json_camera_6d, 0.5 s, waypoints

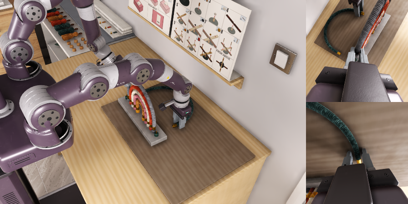R 120 95 1308, 0 73 68, 54 57 -62, 32. L -115 -90 1308, 58 73 34, -59 68 -45, 16. Base. Camera 973, 0 -74 -67
{"right": {"position": [0.120, 0.095, 1.308], "rotation": [0.843, -0.365, 0.395, 0.538, 0.572, -0.619], "gripper": 0.032}, "left": {"position": [-0.115, -0.090, 1.308], "rotation": [0.561, -0.059, -0.826, -0.586, 0.676, -0.447], "gripper": 0.016}, "base": [0.000, 0.000, 0.000]}

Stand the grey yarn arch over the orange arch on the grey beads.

{"right": {"position": [0.120, 0.095, 1.308], "rotation": [0.843, -0.366, 0.394, 0.538, 0.572, -0.619], "gripper": 0.032}, "left": {"position": [-0.115, -0.086, 1.312], "rotation": [0.561, -0.060, -0.826, -0.584, 0.678, -0.446], "gripper": 0.000}, "base": [0.000, 0.000, 0.000]}
